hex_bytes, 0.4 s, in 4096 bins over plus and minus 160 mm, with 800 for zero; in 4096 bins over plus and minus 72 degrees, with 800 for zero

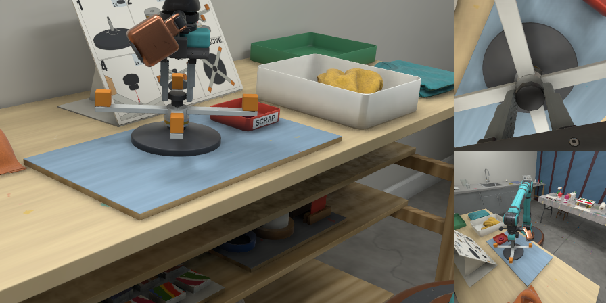R -74 363 1281, 0 100 0, 100 0 4, 34. Camera 466, 2 34 94, 100 -5 0

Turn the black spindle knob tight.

8038067FF7FC7FFCBCCBC
